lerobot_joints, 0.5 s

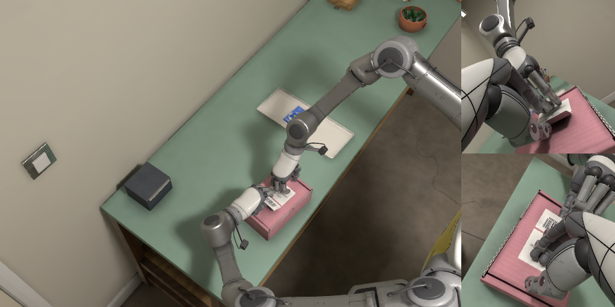R joints 104 31 -138 87 -5 23 103, 592 -29 95, -12 -20 -97, 13 97 -22, 28, tips 15 30 134, 25 75 136, 7 74 135, -11 76 132. L joints 60 47 -91 70 3 57 56, 615 72 105, -9 -65 -75, 8 75 -66, 11, tips 15 -30 134, 16 -67 135, 7 -46 77, -11 -44 71. Torso joints 753. Base. Camera 228 713 1500, 35 -43 -83, -79 -61 -3
{"right_j1.pos": 103.9, "right_j2.pos": 31.4, "right_j3.pos": -138.2, "right_j4.pos": 87.2, "right_j5.pos": -4.5, "right_j6.pos": 23.2, "right_j7.pos": 103.4, "right_grip.pos": 27, "right_thumb_x.pos": 15.2, "right_thumb_y.pos": 30.1, "right_thumb_z.pos": 134.5, "right_index_x.pos": 25.1, "right_index_y.pos": 75.3, "right_index_z.pos": 136.3, "right_middle_x.pos": 6.8, "right_middle_y.pos": 74.3, "right_middle_z.pos": 135.2, "right_ring_x.pos": -11.3, "right_ring_y.pos": 75.9, "right_ring_z.pos": 132.2, "left_j1.pos": 59.6, "left_j2.pos": 46.5, "left_j3.pos": -91.5, "left_j4.pos": 70.3, "left_j5.pos": 2.8, "left_j6.pos": 57.5, "left_j7.pos": 56.2, "left_grip.pos": 10, "left_thumb_x.pos": 15.2, "left_thumb_y.pos": -30.2, "left_thumb_z.pos": 134.2, "left_index_x.pos": 16.5, "left_index_y.pos": -67.5, "left_index_z.pos": 135.2, "left_middle_x.pos": 7.2, "left_middle_y.pos": -46.3, "left_middle_z.pos": 77.3, "left_ring_x.pos": -10.6, "left_ring_y.pos": -43.8, "left_ring_z.pos": 70.8, "t1.pos": 753.3, "forward.pos": 0.0, "left.pos": 0.0, "turn_left.pos": 0.0}

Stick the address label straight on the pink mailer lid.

{"right_j1.pos": 105.5, "right_j2.pos": 31.0, "right_j3.pos": -139.5, "right_j4.pos": 87.6, "right_j5.pos": -4.3, "right_j6.pos": 24.6, "right_j7.pos": 104.6, "right_grip.pos": 28, "right_thumb_x.pos": 14.9, "right_thumb_y.pos": 30.6, "right_thumb_z.pos": 133.6, "right_index_x.pos": 25.1, "right_index_y.pos": 71.1, "right_index_z.pos": 135.3, "right_middle_x.pos": 5.7, "right_middle_y.pos": 78.7, "right_middle_z.pos": 139.0, "right_ring_x.pos": -11.4, "right_ring_y.pos": 72.4, "right_ring_z.pos": 131.1, "left_j1.pos": 61.9, "left_j2.pos": 54.1, "left_j3.pos": -92.8, "left_j4.pos": 73.6, "left_j5.pos": 2.5, "left_j6.pos": 58.0, "left_j7.pos": 63.4, "left_grip.pos": 7, "left_thumb_x.pos": 16.3, "left_thumb_y.pos": -33.8, "left_thumb_z.pos": 133.0, "left_index_x.pos": 17.0, "left_index_y.pos": -66.7, "left_index_z.pos": 135.2, "left_middle_x.pos": 6.3, "left_middle_y.pos": -47.4, "left_middle_z.pos": 79.9, "left_ring_x.pos": -10.6, "left_ring_y.pos": -44.0, "left_ring_z.pos": 70.2, "t1.pos": 752.9, "forward.pos": -0.2, "left.pos": 0.0, "turn_left.pos": 0.0}
